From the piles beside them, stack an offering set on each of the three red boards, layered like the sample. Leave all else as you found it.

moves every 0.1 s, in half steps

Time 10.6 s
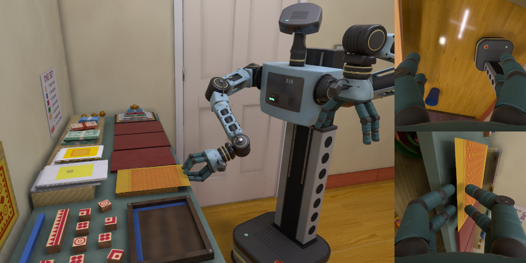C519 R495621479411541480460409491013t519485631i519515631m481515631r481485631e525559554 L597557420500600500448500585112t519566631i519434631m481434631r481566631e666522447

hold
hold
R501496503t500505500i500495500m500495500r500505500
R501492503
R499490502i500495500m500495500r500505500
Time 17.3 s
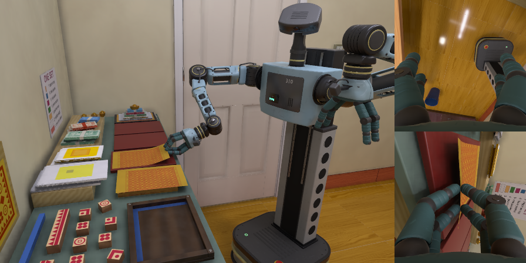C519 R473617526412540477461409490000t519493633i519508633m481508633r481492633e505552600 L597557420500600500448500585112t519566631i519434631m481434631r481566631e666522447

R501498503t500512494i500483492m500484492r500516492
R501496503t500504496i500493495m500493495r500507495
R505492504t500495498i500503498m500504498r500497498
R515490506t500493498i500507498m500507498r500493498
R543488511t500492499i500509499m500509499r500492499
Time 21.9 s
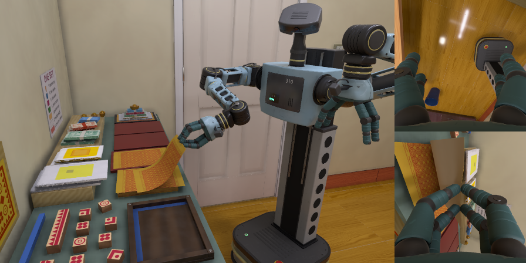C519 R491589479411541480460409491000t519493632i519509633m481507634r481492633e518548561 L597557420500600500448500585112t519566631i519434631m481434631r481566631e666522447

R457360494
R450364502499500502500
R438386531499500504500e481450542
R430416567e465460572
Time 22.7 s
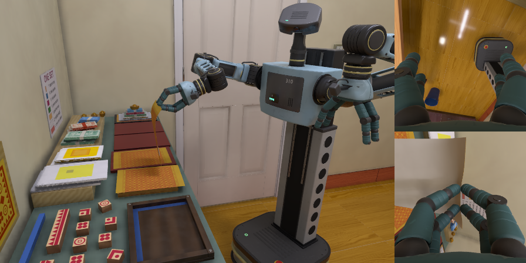C519 R469561499410537479463407492000t519493632i519509632m481507633r481492633e509535584 L597557420500600500448500585112t519566631i519434631m481434631r481566631e666522447

R432508632
R432512632500498504500e488512637
R431512634500500504500e501510634
R432510632500500506500
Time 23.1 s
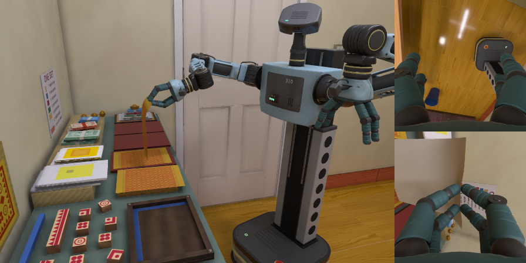C519 R458563520409535478466406492000t519493632i519509632m481507633r481492633e506537607 L597557420500600500448500585112t519566631i519434631m481434631r481566631e666522447

R434510633498500506500
R434510633498498506500
R433510635e539526619
R434510633500498504500e545524608
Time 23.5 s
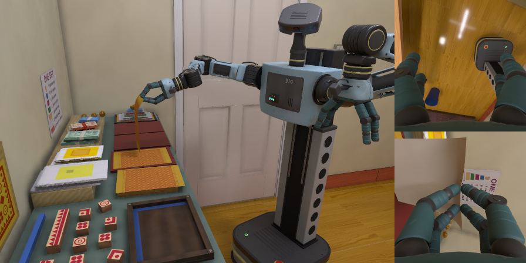C519 R446564542408532476469405492000t519493632i519509632m481507633r481492633e510541628 L597557420500600500448500585112t519566631i519434631m481434631r481566631e666522447

R436508629e550520597
R438508624500500504500
R446506610499500504500
R456506590
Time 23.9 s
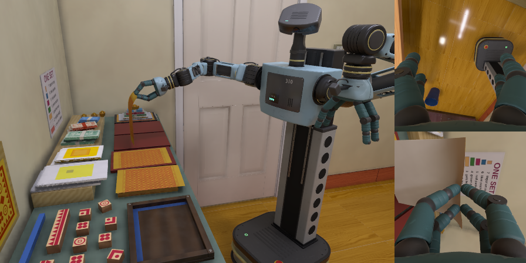C519 R436566562408530476471405492000t519493632i519509633m481507633r481492633e518545643 L597557421500600500448500585112t519566631i519434631m481434631r481566631e666522447

R472504560
hold
hold
hold
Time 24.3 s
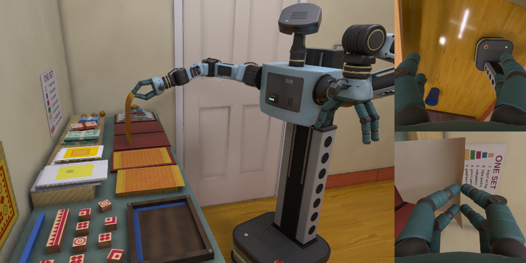C519 R433566567408530476471405493000t519493632i519509633m481507633r481492633e521547647 L597557420500600500448500585112t519566631i519434631m481434631r481566631e666522447

hold
hold
hold
hold
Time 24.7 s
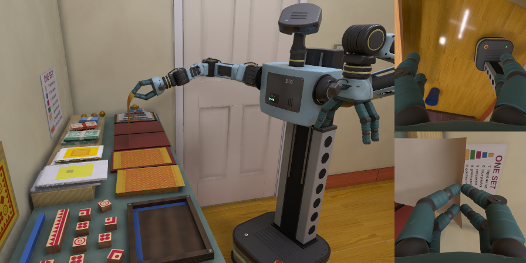C519 R433566567408530476471405493000t519493632i519509633m481507633r481492633e521547647 L597557420500600500448500585112t519566631i519434631m481434631r481566631e666522447

R503498499
hold
hold
hold
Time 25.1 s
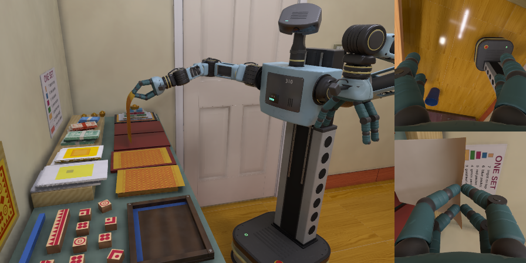C519 R433566567408530476471405493000t519493632i519509633m481507633r481492633e521547647 L597557420500600500448500585112t519566631i519434631m481434631r481566631e666522447

hold
hold
hold
hold
R470504494
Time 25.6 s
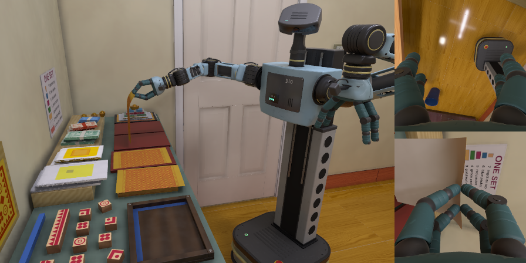C519 R433566567408530476471405493000t519493632i519509633m481507633r481492633e521547647 L597557420500600500448500585112t519566631i519434631m481434631r481566631e666522447

R437510486
R403518474501500498500
R399524473501500496500e455486430
R460530488502500494500
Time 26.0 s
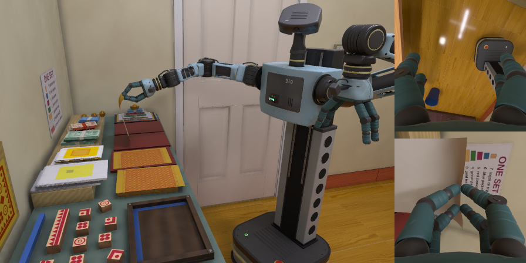C519 R420569563408531476470405492000t519493632i519509633m481507633r481492633e515545639 L597557420500600500448500585112t519566631i519434631m481434631r481566631e666522447

R535536510502500490500
R595540527503500488500
R618546534503500488500
R620556535503500488500
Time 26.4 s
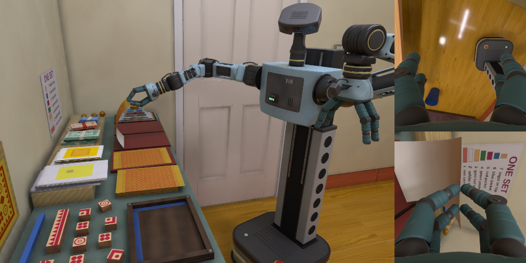C519 R430575566410536476465407491000t519493632i519509632m481507633r481492633e519547644 L598557421500600500448500585112t519566631i519434631m481434631r481566631e666522447

R617570531502500490500
R609582528
R604592526
R591602525501500498500
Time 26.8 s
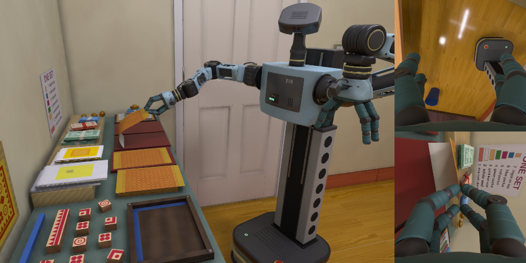C519 R448588570411540477461408490000t519493632i519509632m481507633r481492633e526551652 L597557420500600500448500585112t519566631i519434631m481434631r481566631e666522447

R582610522
R568614518
R555612513
R539598511
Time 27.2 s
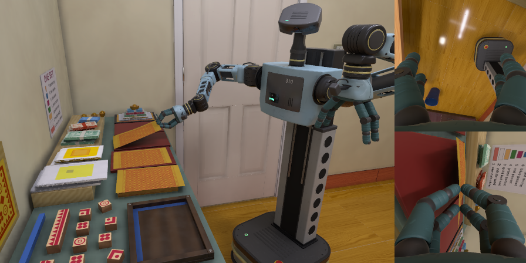C519 R460606574411540477461408490000t519493632i519509632m481507633r481492633e528554654 L597557420500600500448500585112t519566631i519434631m481434631r481566631e666522447

R525580508e481510484
R516550504e484504485
hold
hold
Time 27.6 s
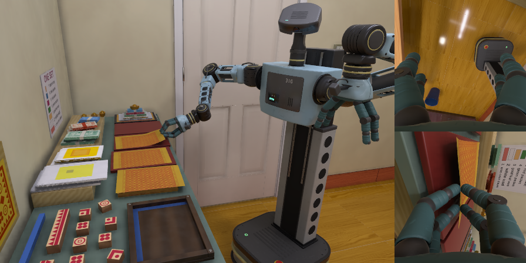C519 R463617574412540477461409490000t519493632i519509632m481507633r481492633e526555651 L597557420500600500448500585112t519566631i519434631m481434631r481566631e666522447

hold
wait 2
Rt500511495i500484493m500483491r500516492
R501496503t500503497i500493496m500493495r500507495
R506492502t500495498i500503498m500504497r500497497
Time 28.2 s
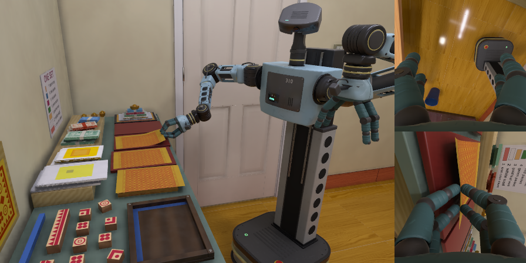C519 R463617574412541477461409490000t519492632i519508632m481507633r481491632e526555651 L597557420500600500448500585112t519566631i519434631m481434631r481566631e666522447

R514488503t500492499i500507499m500508498r500493498
R542488504t500492500i500508500m500509499r500492500
R569490495t500495500m500506500r500495500
R581494459t500499500i500502500r500498500
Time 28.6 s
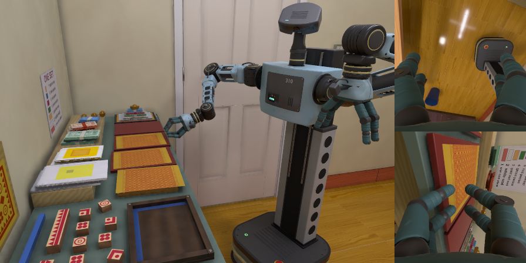C519 R470615574412541477461409490014t519485631i519515631m481515631r481485631e527555653 L597557421500600500448500585112t519566631i519434631m481434631r481566631e666522447

R576496418e435514427
R561500384500502500500e406518385
R548502368e404522356
R542504362e418526343
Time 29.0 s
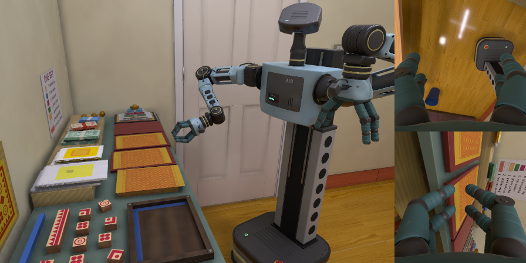C519 R480615556411541478461409490014t519485631i519515631m481515631r481485631e515558638 L597557420500600500448500585112t519566631i519434631m481434631r481566631e666522447

R540502361500502500500e438532342
R541502359e458534341
R541502359e475534346
R541502359498500499500e491530350
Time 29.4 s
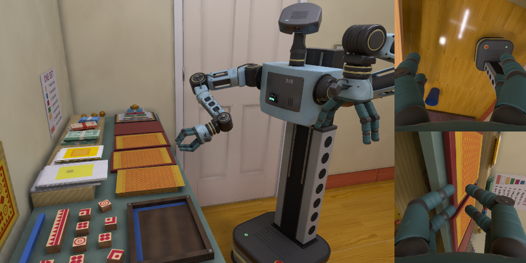C519 R485616535411540479461409490014t519485631i519515631m481515631r481485631e507563612 L597557420500600500448500585112t519566631i519434631m481434631r481566631e666522447

R540502361498502499500e506532356
R540502361e519530361
R540502361e531526364
R540502363e541522370
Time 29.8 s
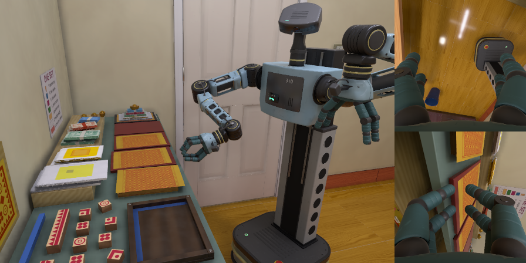C519 R492617509411541480460409491014t519485631i519515631m481515631r481485631e509568588 L597557420500600500448500585112t519566631i519434631m481434631r481566631e666522447

R539504365e552522374
R533504369e559518384
R525508377498500499500e564512394
R508514400e559512418
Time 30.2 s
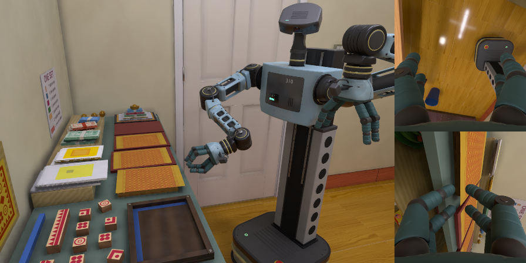C519 R497618490411541481460409491014t519485631i519515631m481515631r481485631e518572568 L597557420500600500448500585112t519566631i519434631m481434631r481566631e666522447

R493518426
R486514460
R490508483
hold
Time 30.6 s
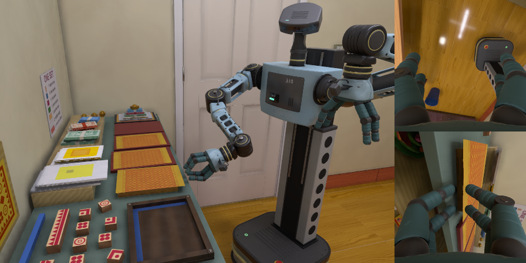C519 R496620480411541481460409492014t519485631i519515631m481515631r481485631e524573560 L597557420500600500448500585112t519566631i519434631m481434631r481566631e666522447

R497500501500498500500
hold
hold
R483498500
R467498496
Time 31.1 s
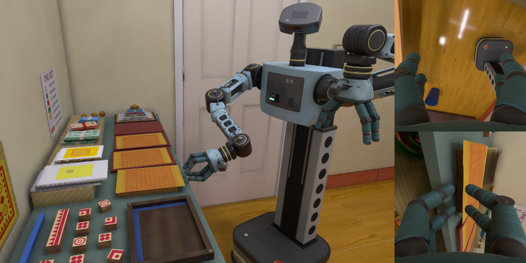C519 R495620479411541480460409491014t519485631i519515631m481515631r481485631e524573560 L597557420500600500448500585112t519566631i519434631m481434631r481566631e666522447

R463498496
R469500496
hold
hold
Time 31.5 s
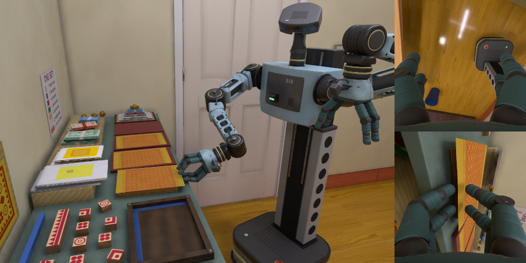C519 R490621478411541480460409491014t519485631i519515631m481515631r481485631e524573560 L597557420500600500448500585112t519566631i519434631m481434631r481566631e666522447

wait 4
R499498504
hold
hold
hold
R501496503t500505500i500495500m500495500r500504500
R501492503
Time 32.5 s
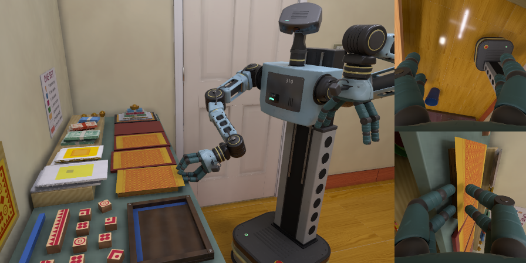C519 R490621478411541480460409491012t519486631i519514631m481515631r481485631e524573560 L597557420500600500448500585112t519566631i519434631m481434631r481566631e666522447

R501490503t500505500i500495500m500495500r500504500
R500490504t500505500i500495500m500495500r500505500
R500490504t500505500i500495500m500495500
R503488503t500505500i500495500m500495500r500505500
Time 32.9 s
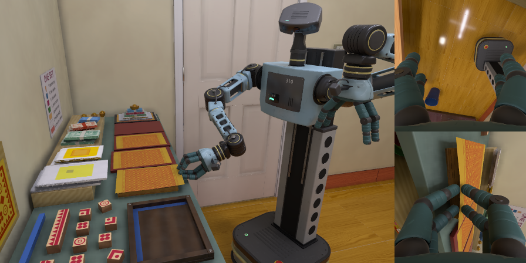C519 R490619479411541480460409491000t519493631i519509631m481508631r481491631e523572561 L597557420500600500448500585112t519566631i519434631m481434631r481566631e666522447

R511468504t500505500i500494500m500495500r500505500
R517444505t500506499i500493499m500495500r500505500e487470499
R513412505t500503499i500497499m500493500r500506500
R503386503m500493499r500508499
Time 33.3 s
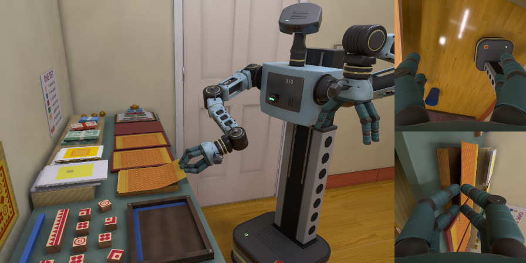C519 R492612479411541480460409491000t519493633i519509633m481507633r481492633e521568561 L597557420500600500448500585112t519566631i519434631m481434631r481566631e666522447

R488368502t500506497i500493497m500494497r500506497
R479360498t500509496i500487495m500489494r500511494e482436508
R471356497t500512494i500483492m500484491r500516491e485430505
R465356495t500513494i500481491m500482491r500517491e490432504
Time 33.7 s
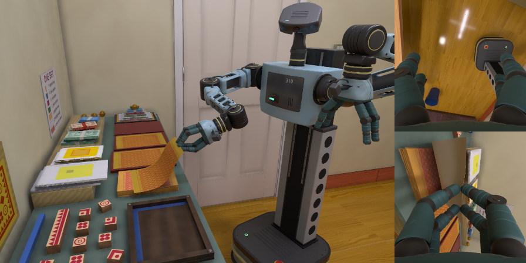C519 R489590478411541480460409491000t519493632i519508633m481507633r481492633e518558563 L597557420500600500448500585112t519566631i519434631m481434631r481566631e666522447

R459358494e493434501
R452364500499500502500e495436507
R442386531
R437412567499500504500
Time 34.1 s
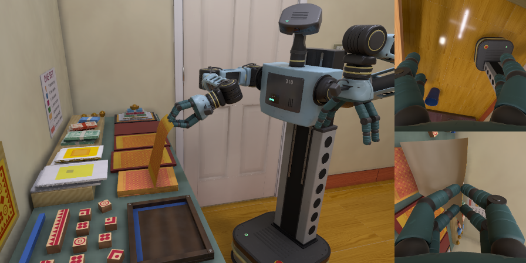C519 R481568478411541480460409491000t519493632i519508633m481507633r481492633e516548565 L598557420500600500448500585112t519566631i519434631m481434631r481566631e666522448

R434444601
R436472623499500504500e450492616
R440490633500500504500e455500629
R443502637500500504500e465506637
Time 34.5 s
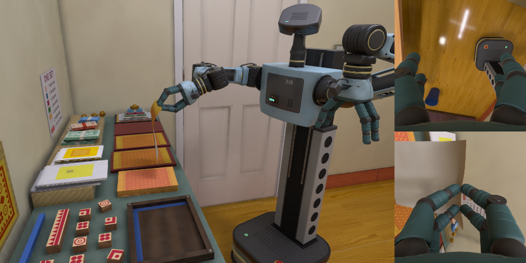C519 R470560496410539479462408492000t519493632i519508633m481507633r481492633e508545583 L597557420500600500448500585112t519566631i519434631m481434631r481566631e666522447

R445508637500500504500e478508637
R444510639e489512640
R444508639499500504500e502510641
R444508639e514510639
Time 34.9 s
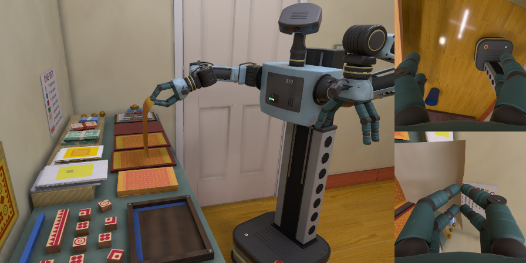C519 R462561515410537479464407491000t519493632i519508633m481507633r481492632e505547606 L597557420500600500448500585112t519566631i519434631m481434631r481566631e666522447

R445508637499500504500
R445508637
R445508637500500504500
R445506637
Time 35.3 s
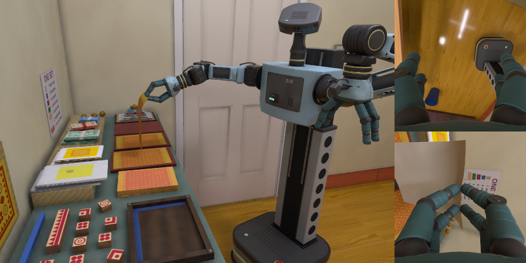C519 R453562538409535478466406492000t519493632i519508633m481507633r481492632e510549629 L597557420500600500448500585112t519566631i519434631m481434631r481566631e666522447

R445504637500498504500
R445506637
R445506637499498504500
R445506637499500504500
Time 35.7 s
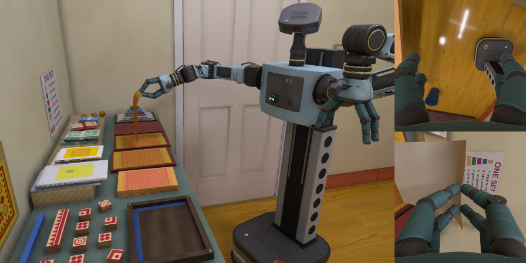C519 R442564563409533477468406492000t519493632i519508633m481507633r481492632e521550647 L597557420500600500448500585112t519566631i519434631m481434631r481566631e666522447

R445506637499500504500
R445506637
R445506637499500504500
R448504636
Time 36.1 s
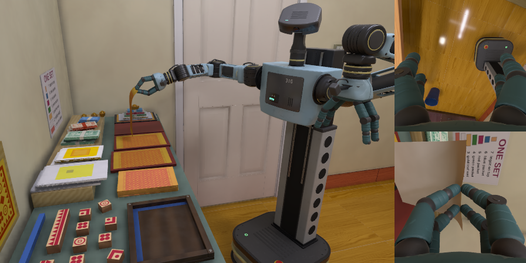C519 R432565586408532476469405492000t519493632i519508633m481507633r481492632e532550657 L597557421500600500448500585112t519566631i519434631m481434631r481566631e666522447

R449504635500500504500
R451504629
R455504613e524502516
R464502591499500502500e513502510
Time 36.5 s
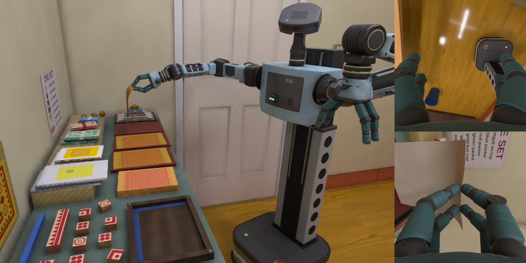C519 R424566607408530476471405492000t519493632i519508633m481507633r481492632e539549662 L597557421500600500448500585112t519566631i519434631m481434631r481566631e666522447

R479500558e506504507
R490498530e504500501
Re500500500
R501498503500500500500
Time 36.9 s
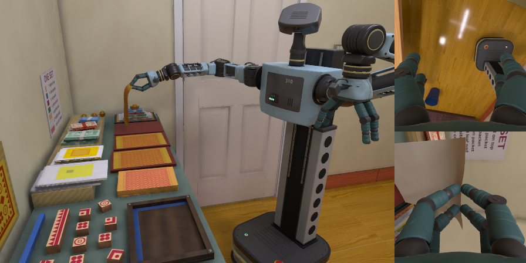C519 R420566614408529476471404493000t519493632i519508633m481507633r481492632e540549662 L597557421500600500448500585112t519566631i519434631m481434631r481566631e666522447

hold
hold
hold
hold
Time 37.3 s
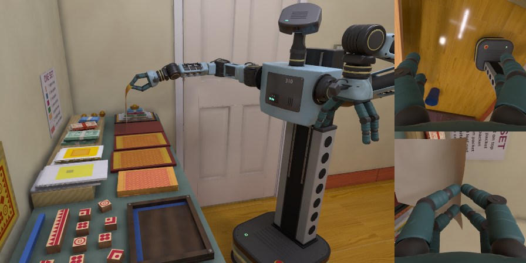C519 R420566614408530476471404493000t519493632i519508633m481507633r481492632e540549662 L597557421500600500448500585112t519566631i519434631m481434631r481566631e666522447

hold
R473506491
R442512483
R411522475501500498500
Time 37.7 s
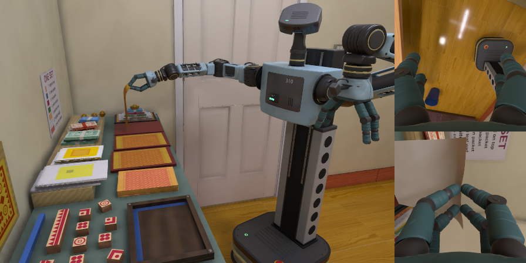C519 R418566614408530476471404493000t519493632i519508633m481507633r481492632e536550660 L597557421500600500448500585112t519566631i519434631m481434631r481566631e666522447

R409530475501500496500
R467534491503500493500
R539536509502500490500
R597538526503500488500
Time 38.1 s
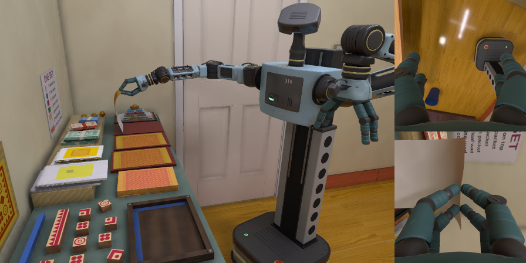C519 R409573611409533476468406491000t519493632i519508633m481507633r481492632e529551655 L597557420500600500448500585112t519566631i519434631m481434631r481566631e666522447

R619544532503500488500
R619558530503500488500e587494552 Le496498499
R614570528502500490500e585500547
R604582524
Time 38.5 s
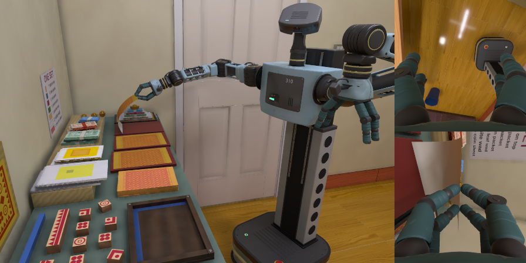C519 R428581616411539477462408490000t519493632i519508633m481507633r481492632e544549664 L597557421500600500448500585112t519566631i519434631m481434631r481566631e666522447

R598592524
R590602523501500498500
R580610521
R565612515
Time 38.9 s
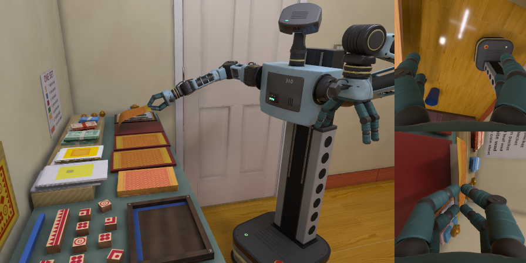C519 R442597620411540477461408489000t519493632i519508633m481507633r481492632e555553669 L597557421500600500448500585112t519566631i519434631m481434631r481566631e666522447

R552608510
R536594506
R525578503e519554495
R514550501
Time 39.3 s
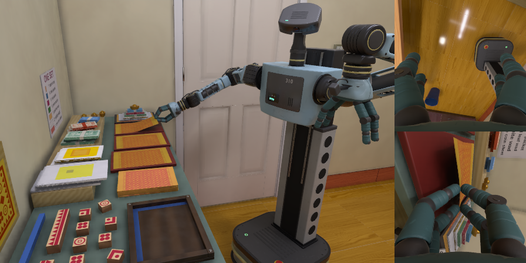C519 R449614622411540477461408490000t519493632i519508633m481507633r481492632e560563669 L597557421500600500448500585112t519566631i519434631m481434631r481566631e666522447

hold
hold
hold
hold
hold
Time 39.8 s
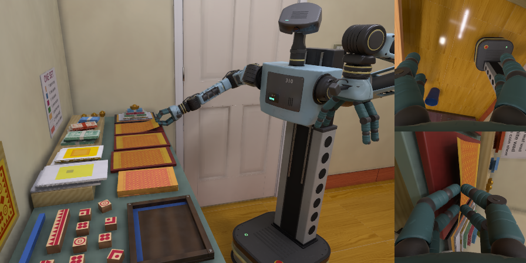C519 R450617622412541477461409489000t519493632i519508633m481507633r481492632e561565668 L597557421500600500448500585112t519566631i519434631m481434631r481566631e666522447

hold
hold
R503500499
hold
hold
R502498501
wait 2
R502496501t500511495i500484493m500485493r500515493
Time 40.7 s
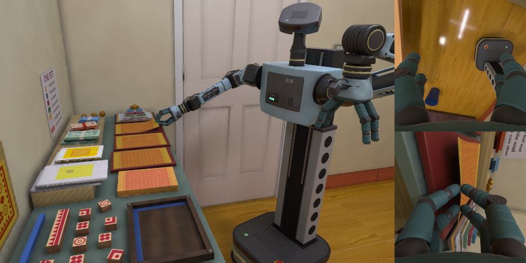C519 R450617622412541477461409489000t519493632i519508633m481507633r481492632e561565668 L597557421500600500448500585112t519566631i519434631m481434631r481566631e666522447

R502494501t500501497i500495496m500496496r500505496
R506492502t500491498i500507498m500509498r500493498
R516488504t500487499i500512499m500513499r500488499
R539472511t500488500i500513500m500514500r500487500
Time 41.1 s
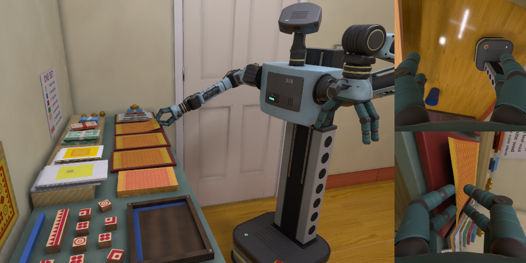C519 R451616622412541477461409489010t519486631i519512631m481512631r481487631e562565668 L597557421500600500448500585112t519566631i519434631m481434631r481566631e666522447

R558452512498500499500i500508500m500508500r500492500
R548426493496508494500t500498500r500497500
R526410461492518488500i500501500
R509422418485528477500
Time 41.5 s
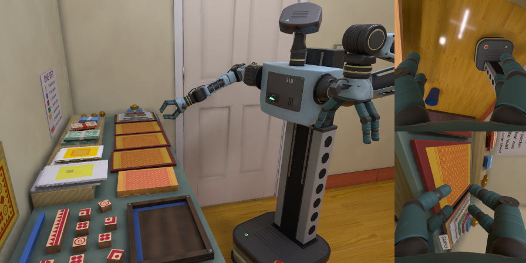C519 R458604620412544481456410495024t519480631i519520631m481520631r481480631e567556670 L598557421500600500448500585112t519566631i519434631m481434631r481566631e666522447

R505446384480538468500
R508470366478546463500
R512482361475552460500
R515486366476554458500
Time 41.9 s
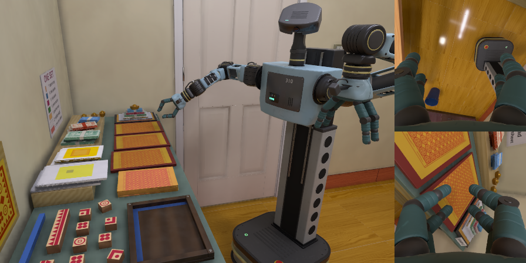C519 R459599599420560496440422520024t519480631i519520631m481520631r481480631e547553666 L597557421500600500448500585112t519566631i519434631m481434631r481566631e666522447

R514486372477556456500
R512484378477556456500
R511484380475556455500
R511486382474556457500e396466372
